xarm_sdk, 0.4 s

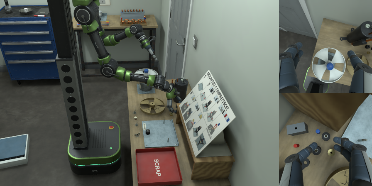R 641 -377 884, 28 -41 -87, -82 -57 1, 42, tips 0 -30 145, 12 29 146, -12 29 147. L 520 14 1100, 52 9 -85, 16 -99 0, 120, tips 0 69 146, 12 -68 147, -12 -68 147. Base. Camera 275 -1729 2017, 7 81 -59, 100 -8 1
right.set_servo_cartesian([641.0, -377.2, 883.5, 179.6, -29.8, -55.0])
right.set_gripper_position(284)
right.move_thumb(0.0, -30.3, 145.4)
right.move_index(11.5, 28.7, 146.3)
right.move_middle(-11.5, 29.0, 146.7)
left.set_servo_cartesian([519.6, 13.6, 1099.8, -180.0, -31.9, 9.2])
left.set_gripper_position(807)
left.move_thumb(0.0, 69.1, 145.7)
left.move_index(11.5, -67.7, 146.9)
left.move_middle(-11.5, -67.7, 146.9)
base.move(0.0, 0.0, 0.0)

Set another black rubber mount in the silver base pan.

right.set_servo_cartesian([643.4, -379.2, 879.6, 179.9, -29.8, -54.8])
right.set_gripper_position(282)
right.move_thumb(0.0, -30.4, 145.4)
right.move_index(11.5, 28.8, 146.2)
right.move_middle(-11.5, 29.2, 146.6)
left.set_servo_cartesian([518.7, 13.3, 1100.2, -179.9, -31.9, 9.2])
left.move_thumb(0.0, 69.2, 145.6)
left.move_index(11.5, -67.8, 146.8)
left.move_middle(-11.5, -67.8, 146.8)
base.move(0.0, 0.2, 0.0)
